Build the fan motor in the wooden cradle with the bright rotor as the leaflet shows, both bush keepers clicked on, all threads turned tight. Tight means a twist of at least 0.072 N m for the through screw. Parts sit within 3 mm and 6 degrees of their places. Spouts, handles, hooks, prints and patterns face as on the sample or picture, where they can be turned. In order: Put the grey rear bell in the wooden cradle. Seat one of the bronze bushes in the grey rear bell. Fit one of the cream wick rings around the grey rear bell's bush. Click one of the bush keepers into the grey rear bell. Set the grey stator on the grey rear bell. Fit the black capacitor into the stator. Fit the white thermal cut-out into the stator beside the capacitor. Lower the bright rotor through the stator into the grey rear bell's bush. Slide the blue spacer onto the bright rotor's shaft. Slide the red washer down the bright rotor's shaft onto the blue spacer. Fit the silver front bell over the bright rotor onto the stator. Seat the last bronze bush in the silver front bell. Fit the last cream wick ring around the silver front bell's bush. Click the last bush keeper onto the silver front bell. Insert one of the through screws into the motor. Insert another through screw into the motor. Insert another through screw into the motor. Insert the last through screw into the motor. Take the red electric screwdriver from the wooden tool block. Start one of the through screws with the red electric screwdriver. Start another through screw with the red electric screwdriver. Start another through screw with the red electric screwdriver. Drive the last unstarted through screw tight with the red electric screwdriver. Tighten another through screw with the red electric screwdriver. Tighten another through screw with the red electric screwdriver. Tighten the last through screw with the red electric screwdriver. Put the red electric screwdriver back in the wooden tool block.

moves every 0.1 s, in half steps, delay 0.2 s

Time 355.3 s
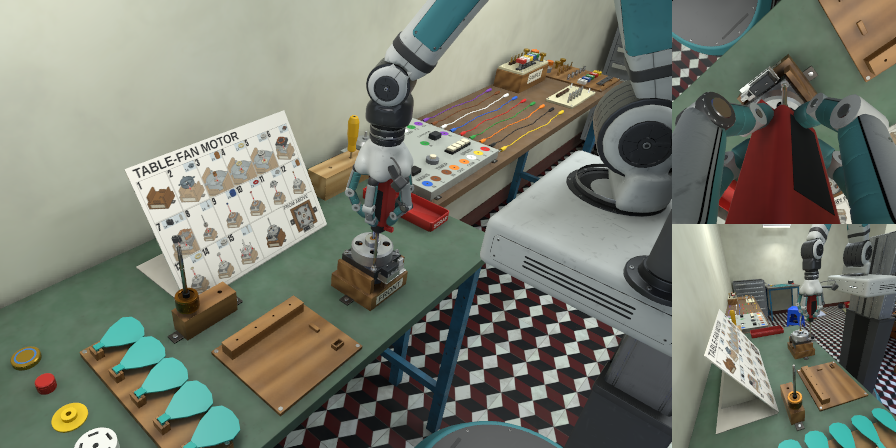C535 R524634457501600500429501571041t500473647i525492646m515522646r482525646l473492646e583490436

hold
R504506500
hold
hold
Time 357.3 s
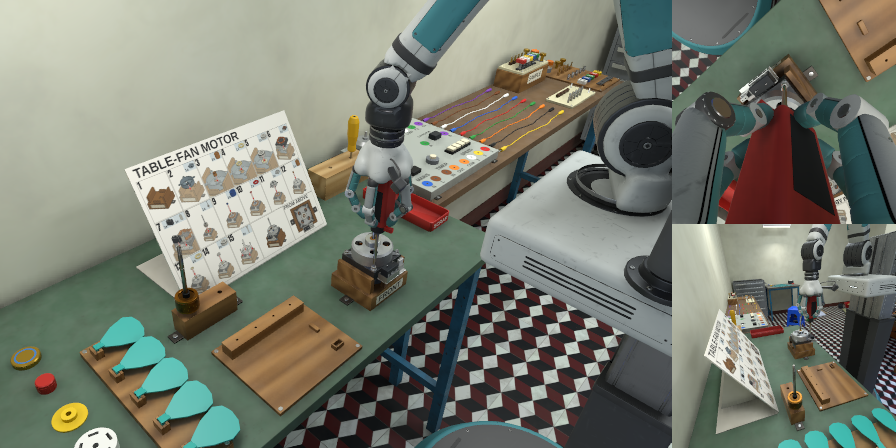C535 R524634457501600500429500571041t500473647i525492646m515522646r482525646l473492646e582491437

R504506500i460512469r521467475l540506473
hold
R504506500
hold
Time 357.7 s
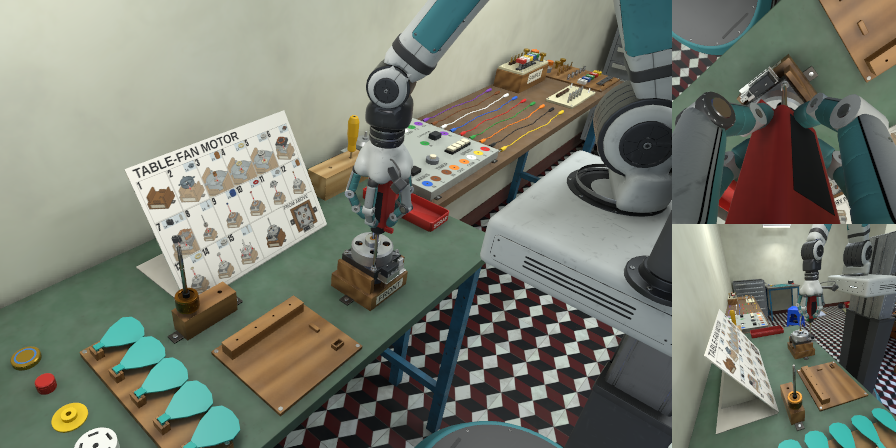C535 R524634457501600500429500571041t500473647i525492646m515522646r482526646l473492646e582491437

hold
hold
hold
R503506499i460513468m481466473
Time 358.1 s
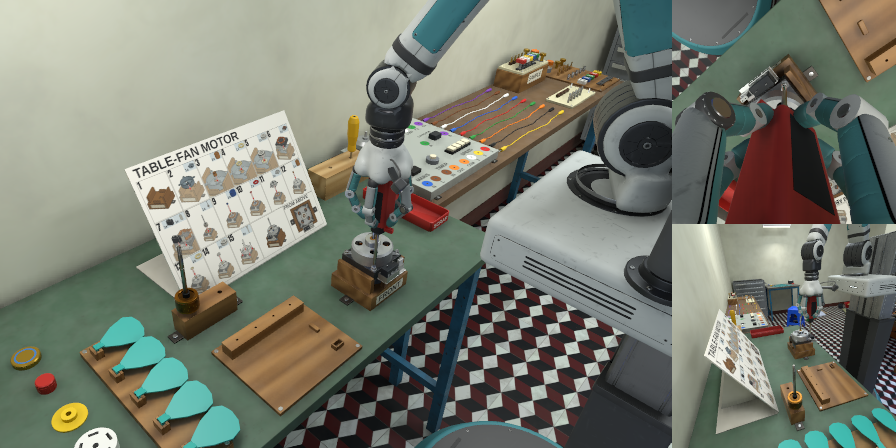C535 R524634457501600500429500571041t500473647i525492646m515522646r482526646l473492646e582491437

hold
hold
R504506500
hold
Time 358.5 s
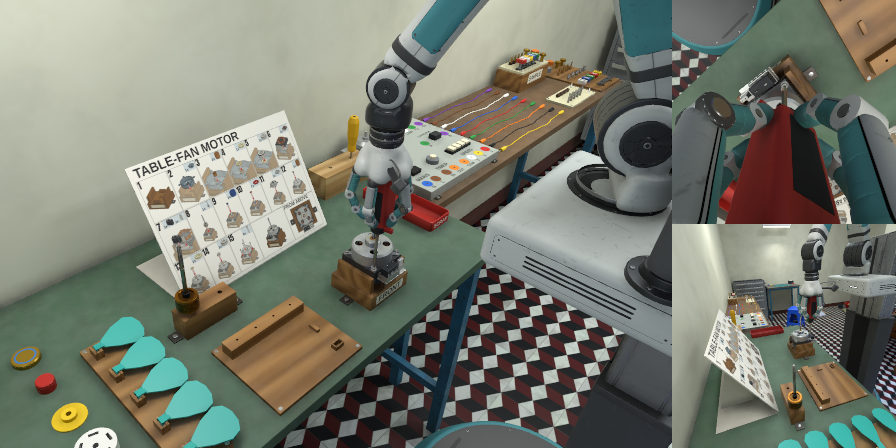C535 R524635457501600500429500571041t500473647i525492646m516522646r482526646l473492646e582491437

hold
hold
hold
R504506500
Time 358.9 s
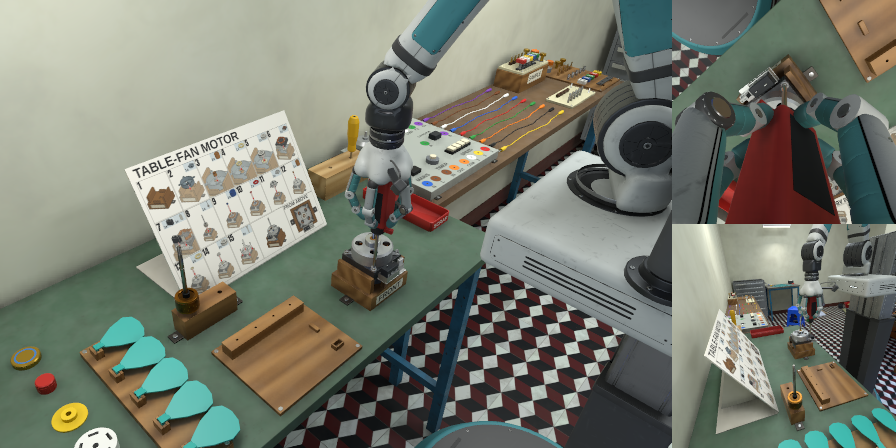C535 R524635457501600500429500571041t500473647i525492646m516522646r482526646l473492646e582491437

hold
hold
hold
Ri461513469l540505473
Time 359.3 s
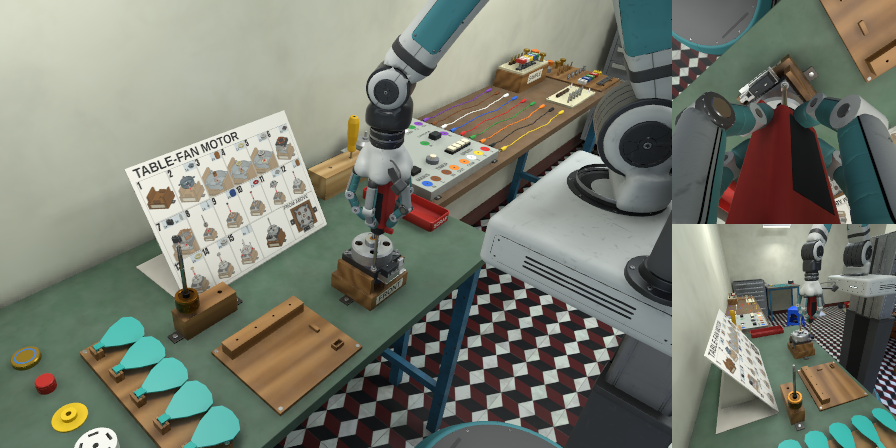C535 R524635457501600500429500570041t500473647i525492646m516522646r482526646l473492646e582491437

hold
hold
R503508499
Rr518466475l540503472
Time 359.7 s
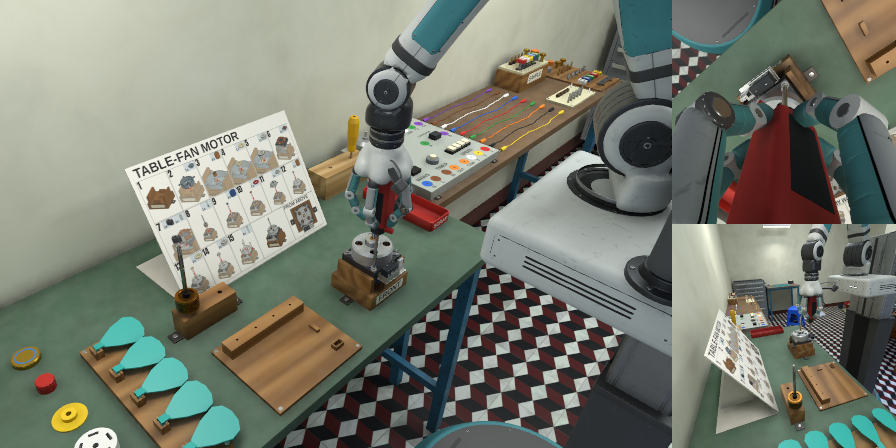C535 R524635457501600501428500570041t500473647i525491646m517521646r483526646l473493646e582491437

hold
hold
R503504499499494502500
R504502500499486502500
R504500500499482502500
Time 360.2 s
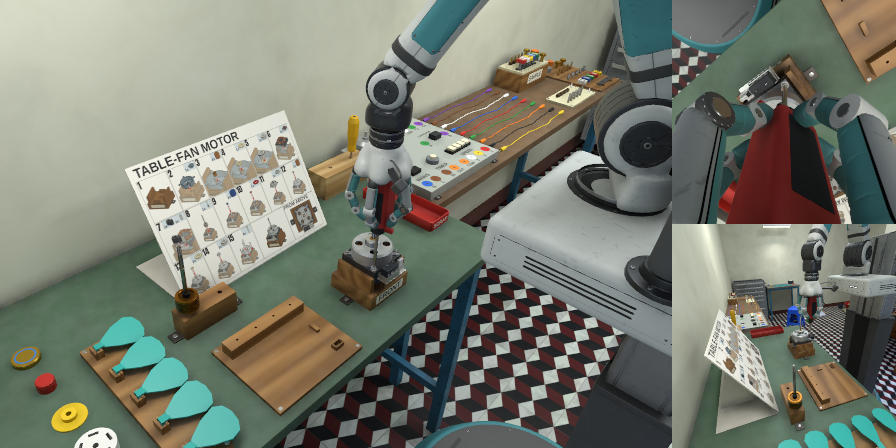C535 R524635457501600501428500570041t500473647i525491646m517521646r483526646l473492646e582491437

R504498500500482500500
R503498499500488500500
hold
Ri460514468r519467476l540504473
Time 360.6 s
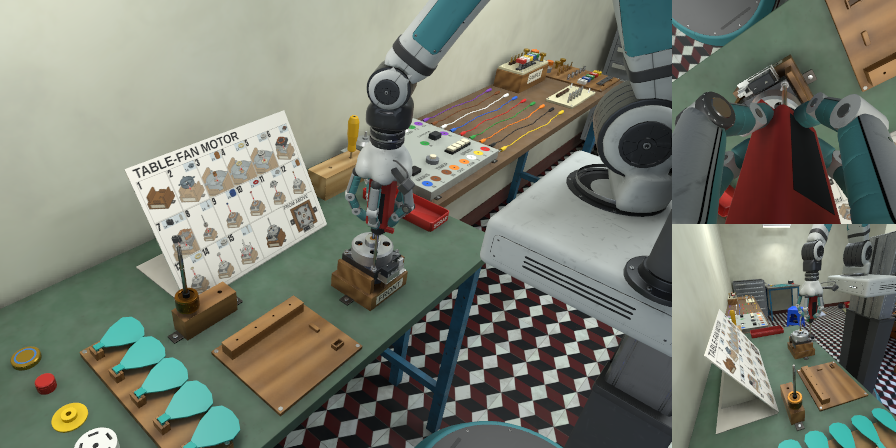C535 R524635457501600501420500560041t500473647i525492646m516522646r482525646l473492646e582491436

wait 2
R503490502
R503480502
R503464499
R505454503
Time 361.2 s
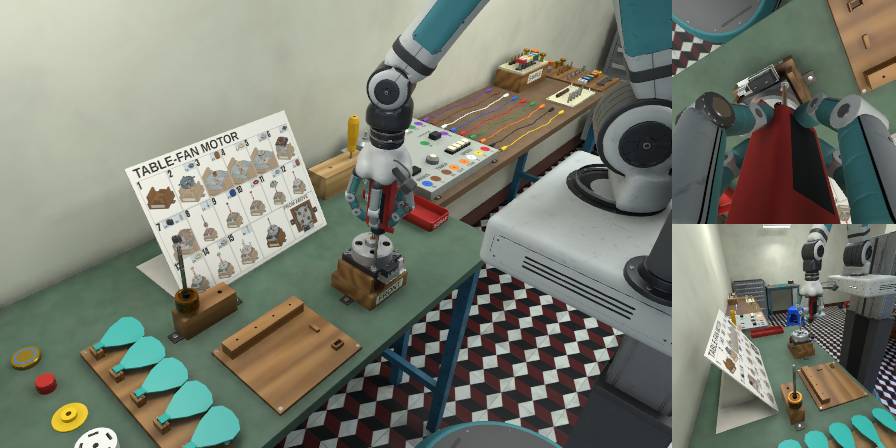C535 R524634457501600501419500559041t500473647i525492646m516522646r482525646l473491646e582491436

R524454521
R543464544
R557486557
R559508558
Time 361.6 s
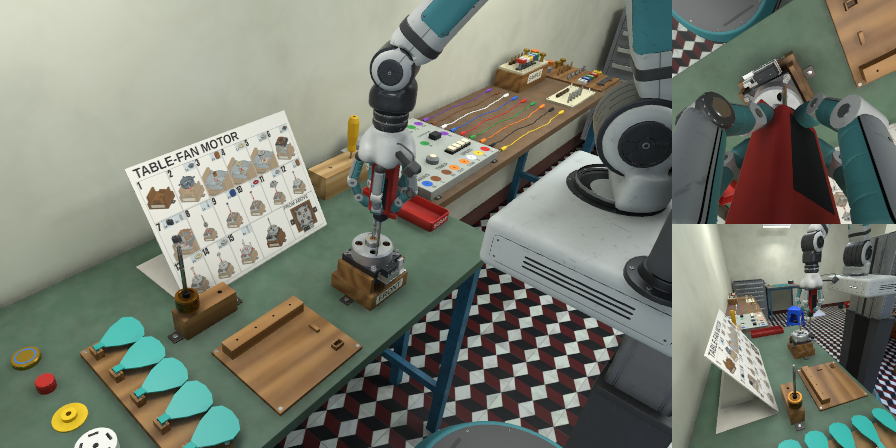C535 R526626458501600501419500559041t500473647i525492646m516522646r482525646l473491646e590488434

R543524542
R523528523
R509516508
R503504502
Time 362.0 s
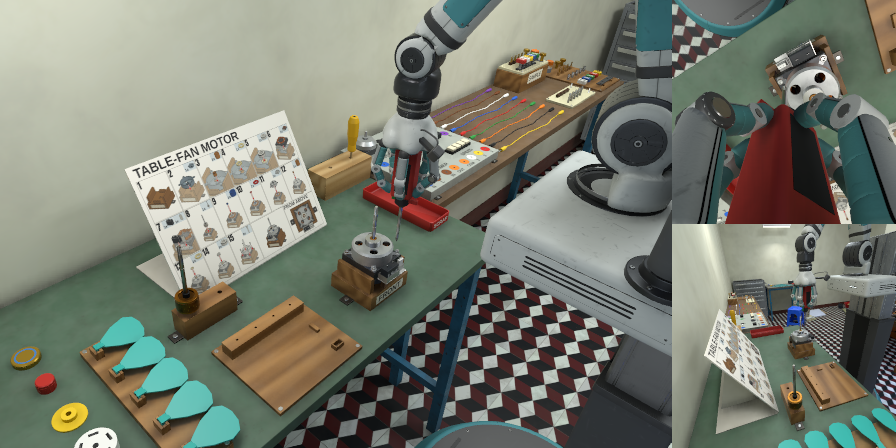C535 R537627470500600500419500559041t500473647i525492646m516522646r482525646l473491646e594487436

hold
hold
R504506498499500502500
R502516497
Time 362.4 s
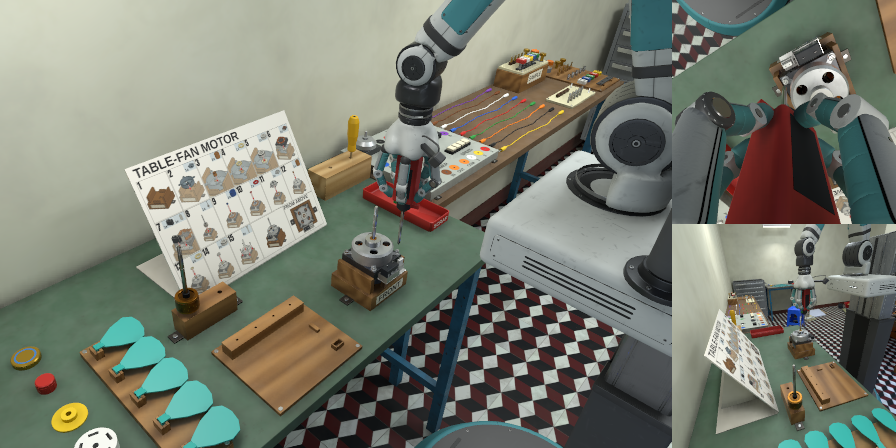C535 R538630471501600501419500559041t500473647i525492646m516522646r482525646l473491646e592488438

R502516497499500502500
R501508498
R503502499
hold
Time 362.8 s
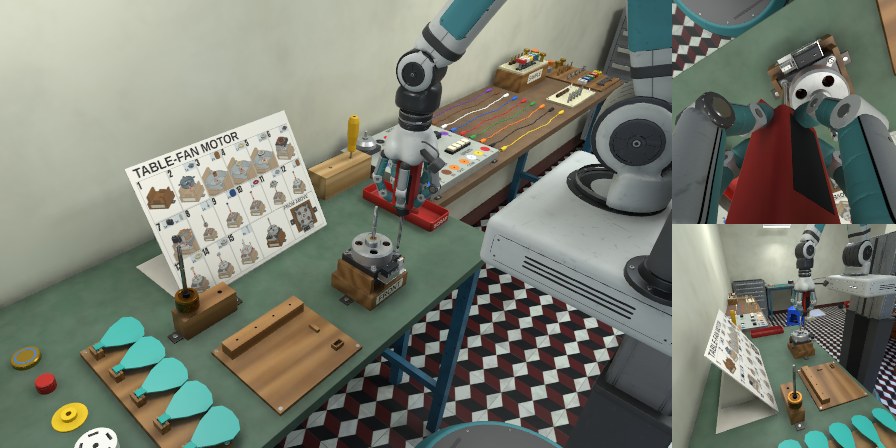C535 R537633470500600500419500559041t500473647i525492646m516522646r482525646l473491646e590489439

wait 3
R504502500
R504504500
Ri461513469m481466474r519468477l540503473
R503504499
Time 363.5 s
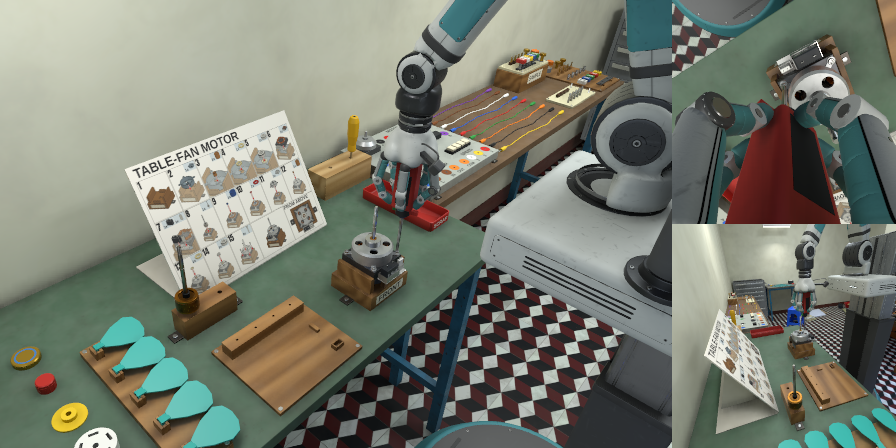C535 R537633470500600500419500559041t500473647i525492646m516522646r482525646l473491646e590489439

R503506499i460513468
Ri459513466
hold
Ri460513468m482466474
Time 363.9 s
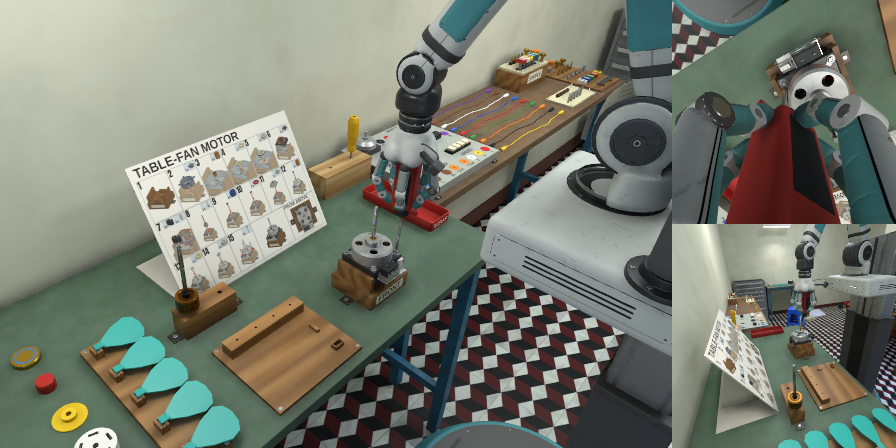C535 R537633470499600501419499559041t500473647i525492646m516522646r482525646l473491646e590489439

R503502499
R503504499
hold
hold
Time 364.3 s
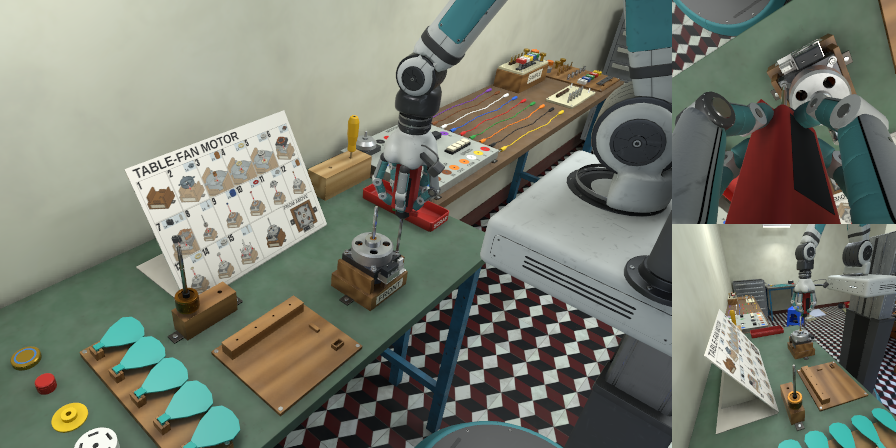C535 R537634470500600501419500559041t500473647i525492646m516522646r482525646l473491646e589489439

R503504499
hold
R503506499
hold
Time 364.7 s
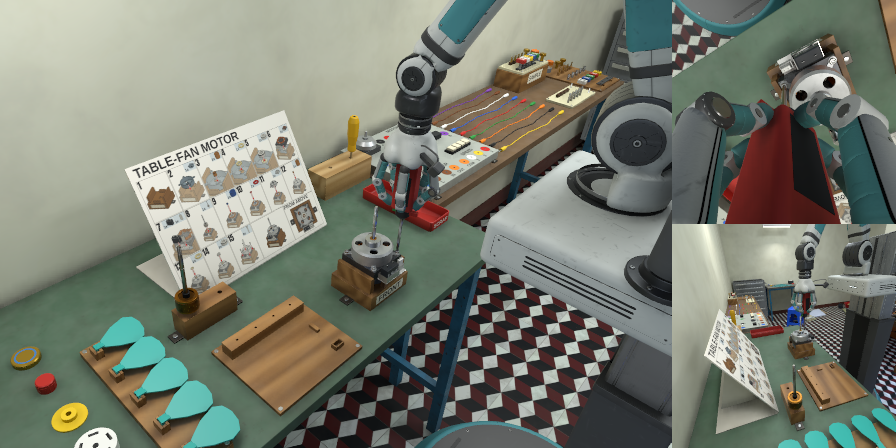C535 R537634470500600501419500559041t500473647i525492646m516522646r482525646l473491646e589489440

hold
R503504499
hold
hold
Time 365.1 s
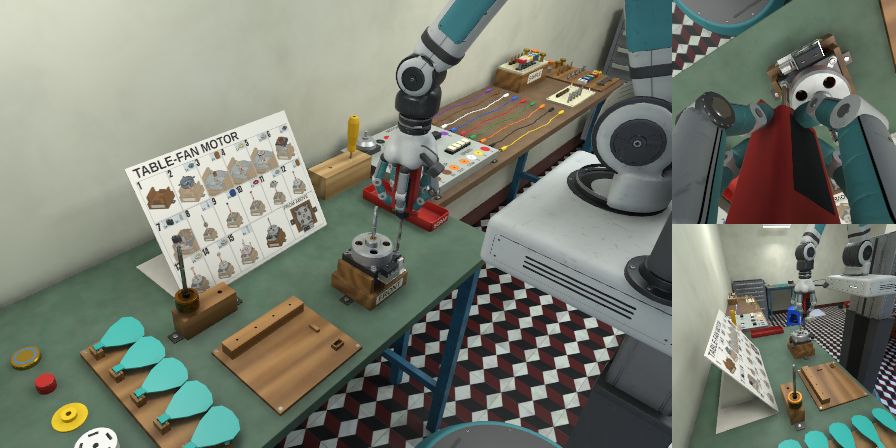C535 R537634470500600501419500559041t500473647i525492646m516522646r482525646l473491646e589489440

R503504499
R503506499
hold
hold
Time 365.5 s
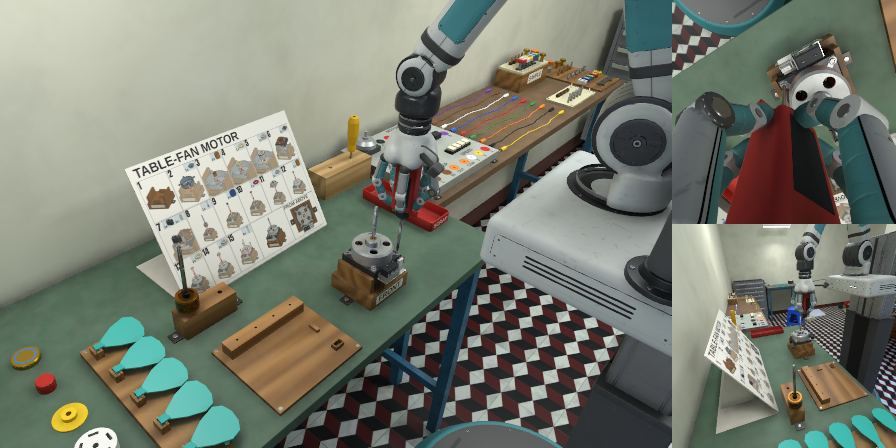C535 R537634470500600501419500559041t500473647i525492646m516522646r482525646l473491646e589489440

R503504499
Ri460512467l540504473
hold
R503506499
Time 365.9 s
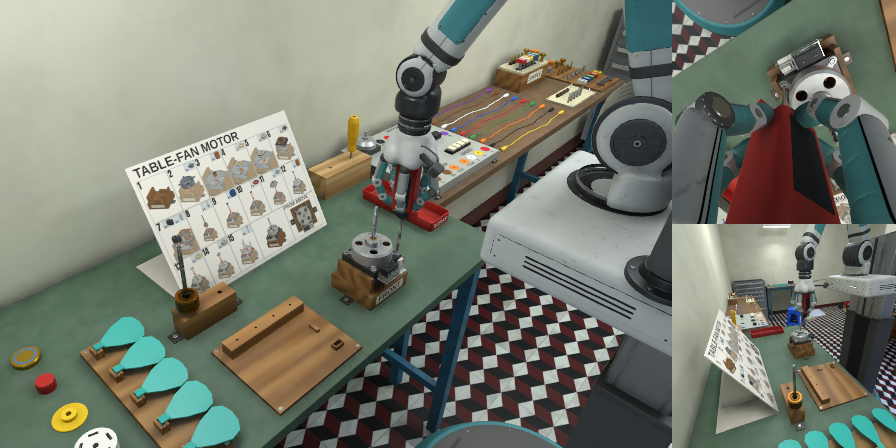C535 R537634470500600501419500559041t500473647i525492646m516522646r482525646l473491646e589489440

hold
hold
R503504499
hold
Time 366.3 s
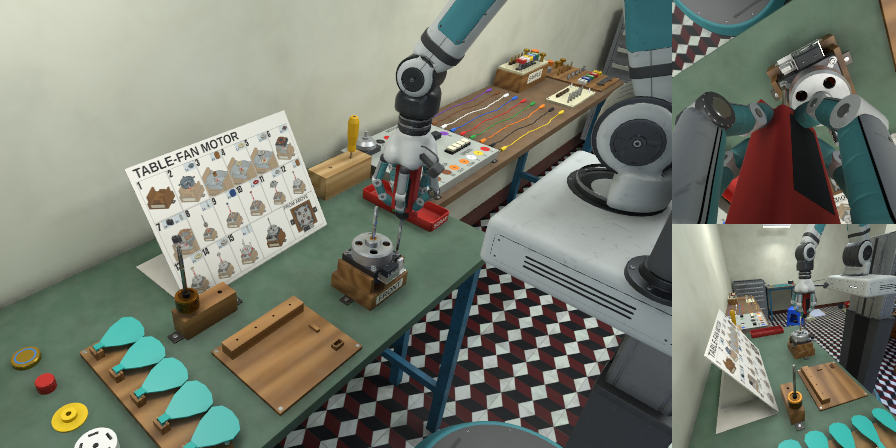C535 R537634470500600501419500559041t500473647i525492646m516522646r482525646l473491646e589489440

hold
R504506498
hold
R503504499
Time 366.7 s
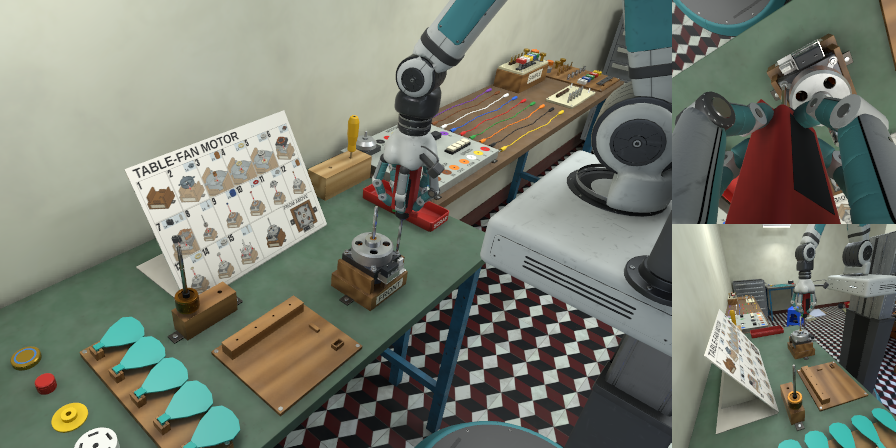C535 R537634470500600501419500559041t500473647i525492646m516522646r482525646l473491646e589489440

hold
R503506499
hold
hold
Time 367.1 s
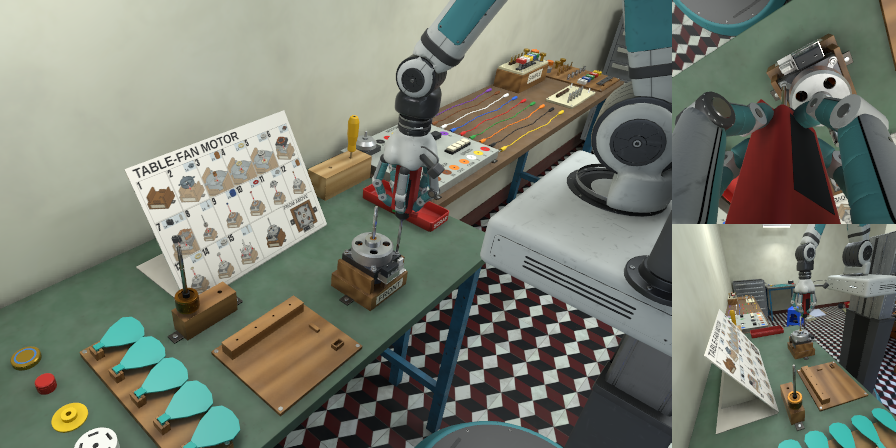C535 R537635470500600501419499559041t500473647i525492646m516522646r482525646l473491646e589489440

hold
R503504499
R503504499m483466474r519469478
hold
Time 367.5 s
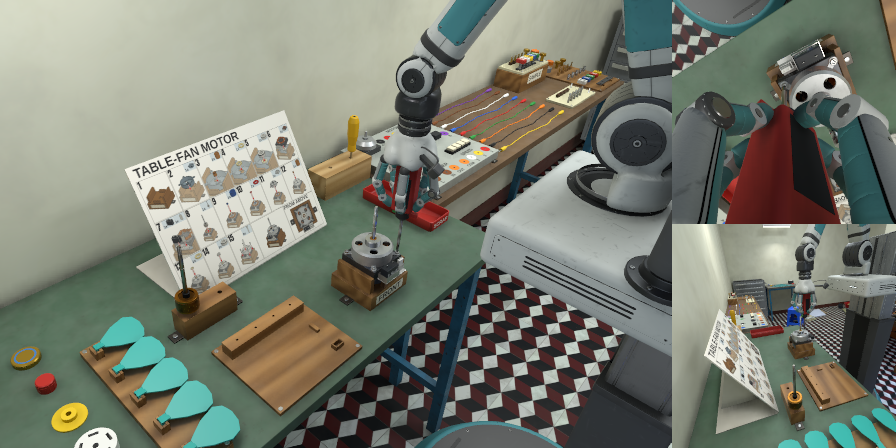C535 R537635470500600501419500559041t500473647i525492646m516522646r482525646l473491646e588489440

R503506499
hold
Ri460512468
hold
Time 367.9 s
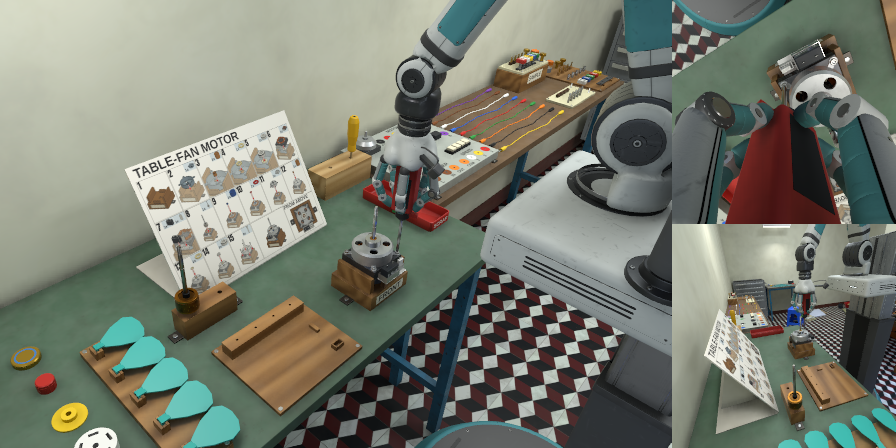C535 R537635470500600501419500558041t500473647i525491646m516522646r482525646l473491646e588489440

hold
R504506498497500501500l540502473
R504504498496494502500
R504500498498488503500
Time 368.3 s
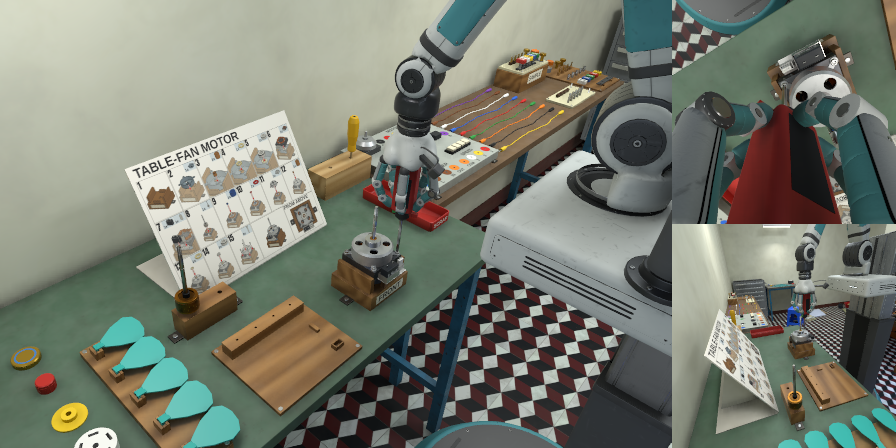C535 R537635470501600501418500557041t500473647i525491646m517521646r483526646l473492646e588489440

R504498498499484502500
R503498499497482501500
R503498499497488501500
hold
